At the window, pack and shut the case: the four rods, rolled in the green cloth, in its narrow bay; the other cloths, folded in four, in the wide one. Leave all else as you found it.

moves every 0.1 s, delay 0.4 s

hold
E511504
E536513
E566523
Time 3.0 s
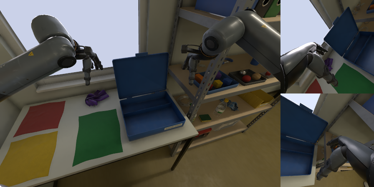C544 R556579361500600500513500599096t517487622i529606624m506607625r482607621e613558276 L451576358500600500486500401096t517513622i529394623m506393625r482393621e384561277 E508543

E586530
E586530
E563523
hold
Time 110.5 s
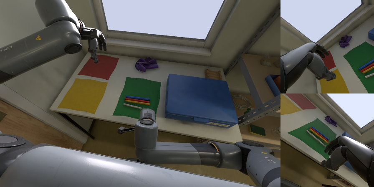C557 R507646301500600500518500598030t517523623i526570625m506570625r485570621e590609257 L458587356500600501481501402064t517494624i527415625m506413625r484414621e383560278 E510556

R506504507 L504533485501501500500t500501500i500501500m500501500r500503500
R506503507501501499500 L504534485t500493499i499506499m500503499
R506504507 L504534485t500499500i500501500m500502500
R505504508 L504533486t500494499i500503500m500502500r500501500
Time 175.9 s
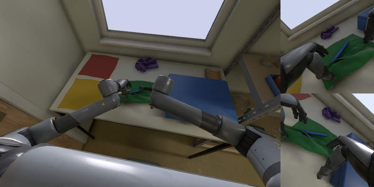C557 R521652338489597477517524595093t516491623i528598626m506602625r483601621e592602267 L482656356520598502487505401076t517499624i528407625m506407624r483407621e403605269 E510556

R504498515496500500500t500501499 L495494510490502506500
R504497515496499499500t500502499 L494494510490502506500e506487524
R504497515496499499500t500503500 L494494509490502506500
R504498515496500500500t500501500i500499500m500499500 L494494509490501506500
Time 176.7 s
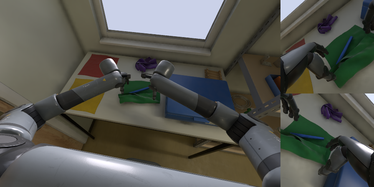C557 R524651349491593465516536592078t517499624i528593625m506593625r483593621e587597276 L477652362504597475483476404076t517499624i528407625m506407624r483407621e406596287 E510556

R502499506499499500500t500499500i500502500 L497497503496501502500
R501499503499499500500
hold
hold
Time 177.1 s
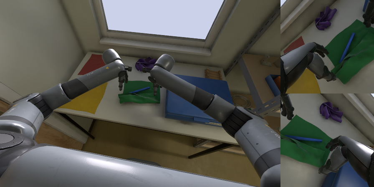C557 R525650354492591460517541590073t517501624i528590625m506592625r483593621e583594281 L475650366495592462483462409076t517499624i528407625m506407624r483407621e412593294 E510556

hold
R504497499502501500500 L503500502500498500500
R508493498504501499500 L507500503501497499500
R514489498506500499500 L512500503501495498500
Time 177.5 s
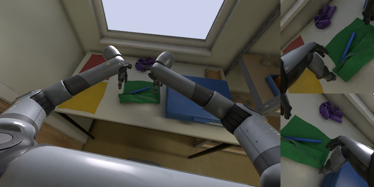C557 R526650356492591458516542589075t517501624i528592625m506593625r483593621e582593282 L474649366493591459483458411076t517499624i528407625m506407624r483407621e413592296 E510556

R518485497507500499500 L516500503501493498500
R523483496508500498500 L520500505502492497500
R525483495509500498500 L523501505502492497500
R527483495509500498500 L525501504502492497500
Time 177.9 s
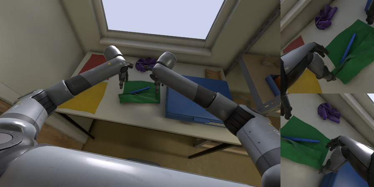C557 R528648356493592461517540590075t517501624i528592625m506593625r483593621e585593281 L476649367495591459485459410076t517499624i528407625m506407624r483407621e414592297 E510556

R528484495509500498500 L525501504502493497500
R529487494508500499500 L525502502502494498500
R530488493507500499500e525493479 L525503500501495498500
R530489493507500498500e524491479 L525504498
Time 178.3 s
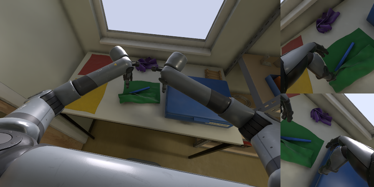C557 R538641354495597475518526595075t517501624i528592625m506593625r483593621e594593275 L485649369504592461495461408076t517499624i528407625m506407624r483407621e419594298 E510556

R531489493507500498500 L524506497
R531491493506500499500 L523510496
R530493494506500499500 L520514496
R527494494505500499500 L514516496
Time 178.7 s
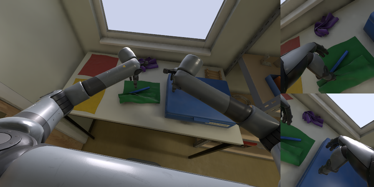C557 R551635352497599487518514597075t517501624i528592625m506593625r483593621e605591266 L497650370510592463501462407076t517499624i528407625m506407624r483407621e426597300 E510556

R524495495504500499500 L507516496
R518497496503500499500 L501514496
R512498497 L500510497
R506499499 L500505498
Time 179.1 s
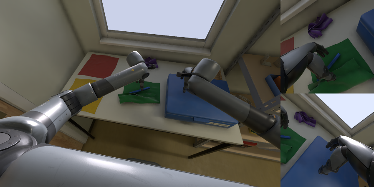C557 R564632350499600496518504598075t517501624i528592625m506593625r483593621e614587256 L506655368510592463501462407076t517499624i528407625m506407624r483407621e433598301 E510556

R502500500500500500500 L500502499
hold
hold
hold
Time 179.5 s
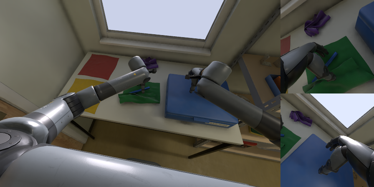C557 R571630348500600500518500598075t517501624i528592625m506593625r483593621e618585249 L507660367510592463501463407076t517499624i528407625m506407624r483407621e435600300 E510556

hold
L499500499
L499501497
L499501496
L499501495e495499499
L499500495
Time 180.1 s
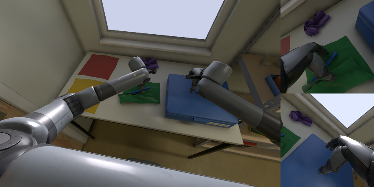C557 R571630348500600500518500598075t517501624i528592625m506593625r483593621e618585249 L507661367510592463501463407076t517499624i528407625m506407624r483407621e435601299 E510556

L499499495
L499500495
L499500495
L499500495
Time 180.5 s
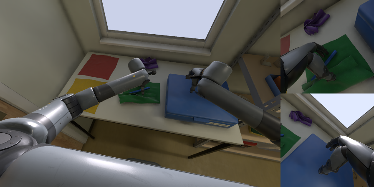C557 R571630348500600500518500598075t517501624i528592625m506593625r483593621e618585249 L506661365510592463501463407076t517499624i528407625m506407624r483407621e434601299 E510556

L499500494
L500500494
L500500494
L499500495
